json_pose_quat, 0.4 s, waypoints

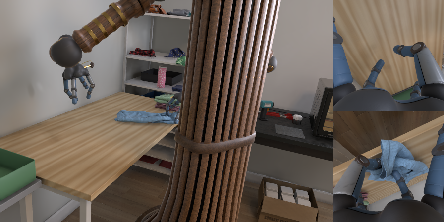R 433 -147 815, 23 41 -88, 43 77 47, 34, tips 0 -25 179, 143 0 160, 0 29 179, -146 0 157. L 472 425 974, -13 -22 -97, -48 -84 26, 44, tips 0 32 179, 146 0 157, 0 -32 179, -145 0 159. Base. Camera -981 888 1427, 78 -54 -32, -54 -83 9
{"right": {"position": [0.433, -0.147, 0.815], "rotation": [0.061, 0.247, 0.938, 0.236], "gripper": 0.034, "thumb": [0.000, -0.025, 0.179], "index": [0.143, 0.000, 0.160], "middle": [0.000, 0.029, 0.179], "ring": [-0.146, 0.000, 0.157]}, "left": {"position": [0.472, 0.425, 0.974], "rotation": [0.126, 0.958, -0.254, -0.035], "gripper": 0.044, "thumb": [0.000, 0.032, 0.179], "index": [0.146, 0.000, 0.157], "middle": [0.000, -0.032, 0.179], "ring": [-0.145, 0.000, 0.159]}, "base": [0.000, 0.000, 0.000]}

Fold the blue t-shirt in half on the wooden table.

{"right": {"position": [0.430, -0.151, 0.813], "rotation": [0.060, 0.247, 0.938, 0.234], "gripper": 0.021, "thumb": [0.000, -0.017, 0.179], "index": [0.146, 0.000, 0.157], "middle": [0.000, 0.021, 0.179]}, "left": {"ring": [-0.146, 0.000, 0.158]}}
